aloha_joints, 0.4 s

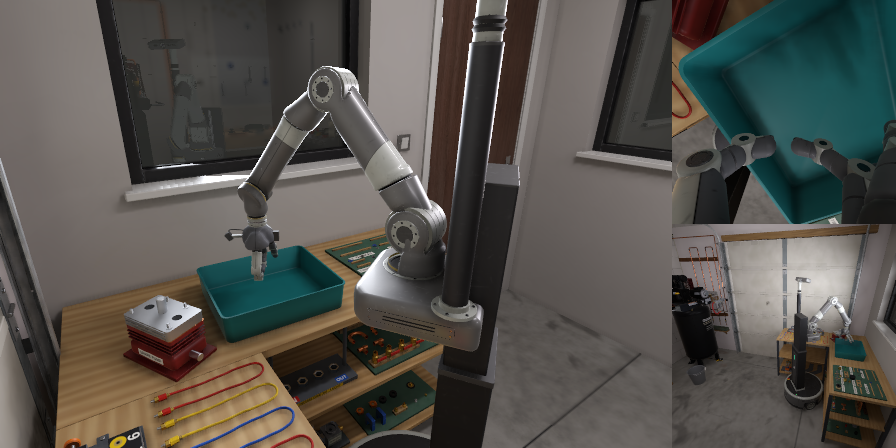R joints 11 32 6 112 -16 42 52, 561 -57 157, 0 0 -100, 42 -91 0, 17, tips 0 -22 158, 30 124 157, 0 19 160, -30 124 157. Torso joints 834. Base. Camera -109 867 753, 37 -86 -35, -92 -40 0
[0.194, 0.559, 0.098, 1.951, -0.279, 0.734, 0.912, 0.11, 0.000, -0.022, 0.158, 0.030, 0.124, 0.157, 0.000, 0.019, 0.160, -0.030, 0.124, 0.157, 0.834, 0.000, 0.000, 0.000]

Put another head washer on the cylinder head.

[0.384, 0.519, 0.086, 2.048, -0.253, 0.673, 0.713, 0.11, 0.000, -0.022, 0.158, 0.030, 0.125, 0.157, 0.000, 0.019, 0.160, -0.030, 0.124, 0.157, 0.834, 0.000, 0.000, 0.000]
